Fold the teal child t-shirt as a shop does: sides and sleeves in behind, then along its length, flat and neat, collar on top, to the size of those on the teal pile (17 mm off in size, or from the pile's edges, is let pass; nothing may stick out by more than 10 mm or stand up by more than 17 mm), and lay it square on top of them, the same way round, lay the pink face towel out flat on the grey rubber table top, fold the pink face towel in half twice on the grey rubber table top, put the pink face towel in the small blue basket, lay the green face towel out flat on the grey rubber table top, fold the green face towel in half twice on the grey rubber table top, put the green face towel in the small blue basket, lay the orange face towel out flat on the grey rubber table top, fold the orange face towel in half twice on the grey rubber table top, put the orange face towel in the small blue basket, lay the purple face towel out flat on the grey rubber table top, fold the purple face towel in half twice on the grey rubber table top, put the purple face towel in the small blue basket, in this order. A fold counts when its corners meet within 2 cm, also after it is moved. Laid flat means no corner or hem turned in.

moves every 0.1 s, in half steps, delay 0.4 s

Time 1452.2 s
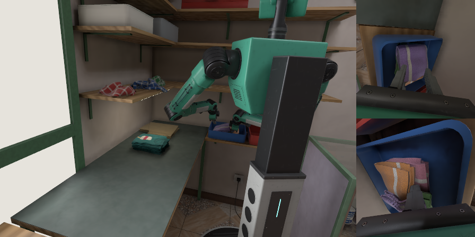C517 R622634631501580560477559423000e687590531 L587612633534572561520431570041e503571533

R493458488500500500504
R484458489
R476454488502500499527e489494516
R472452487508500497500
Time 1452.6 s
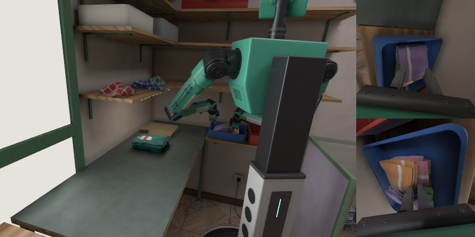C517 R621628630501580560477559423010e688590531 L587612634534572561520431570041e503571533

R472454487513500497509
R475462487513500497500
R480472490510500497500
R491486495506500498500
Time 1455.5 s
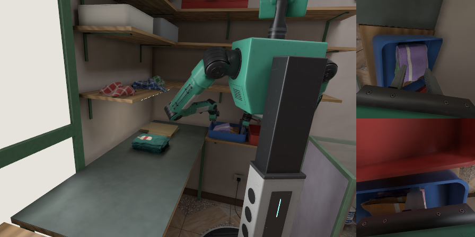C517 R640638627487598512472508404000e693584539 L587612633534572561520431570041e503571533

R500504497
R499508498
R499508498
R502508499
R502510499
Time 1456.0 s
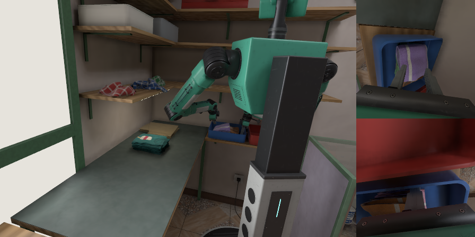C517 R640638627488598512472509404000e693584539 L587612633534572561520431570041e503571533

R499510498
R499510498
R500510497
R500508497
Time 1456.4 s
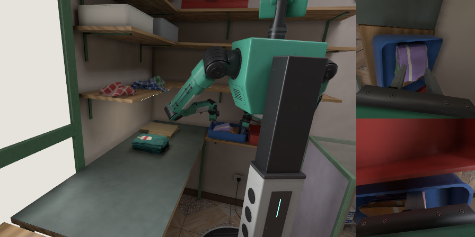C517 R640641627488598512472509404000e693585539 L587612633534572561520431570041e503571533

R500504497
R499502498
hold
hold
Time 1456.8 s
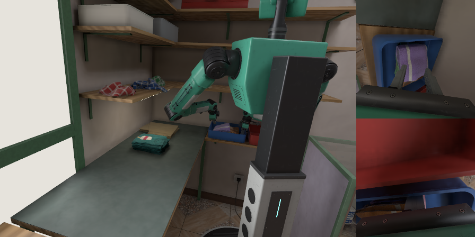C517 R640644627488598512472509404000e692585538 L587612633534572561520431570041e503571533

hold
R500498497
R500500497
R498502497
R496502498
R494500499
R494498499
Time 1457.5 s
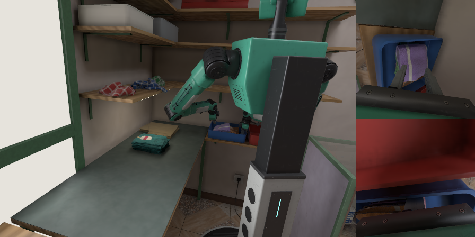C517 R640644627488598513472509404000e692585538 L587612633534572561520431570041e503571533

R492498499
R492498499
R493498501
R494498499
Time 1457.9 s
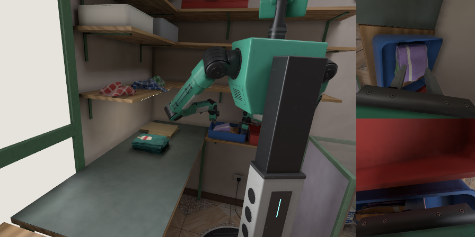C517 R639645627488598512472509404000e691585538 L587612633534572561520431570041e503571533

hold
R499498498
hold
hold
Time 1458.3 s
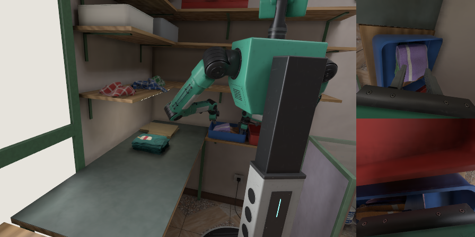C517 R638645627488598512472509404000e690585539 L587612633534572561520431570041e503571533

R503496498
R508496497
R512496496501500502500
R511494494
R506486495
R502474496
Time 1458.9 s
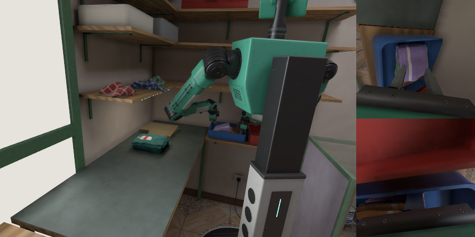C517 R637645627488598513472509404000e690585539 L587612633534572561520431570041e503571533

R499460496
R498450494502500499507
R495448494510500497500
R489450493521500494510
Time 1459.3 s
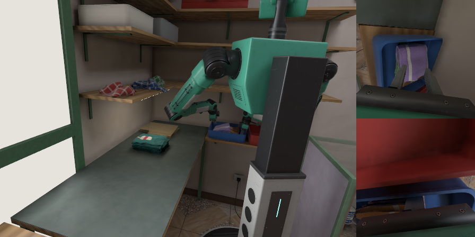C517 R639644627487598513472509404000e692585538 L587612633534572561520431570041e503571533

R483454491525500490500
R478458492528500491512
R475464491529500492500
R474468492529500492512
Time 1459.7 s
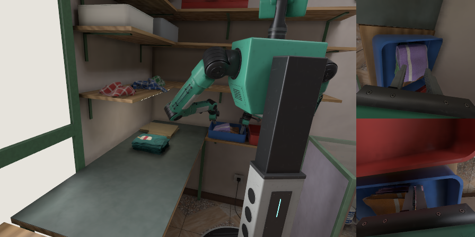C517 R639634626488598516472512405004e695585538 L587612634534572561520431570041e503571533

R471472492531500491500
R469476493528500491506
R475482494522500493500
R484490495516500495500
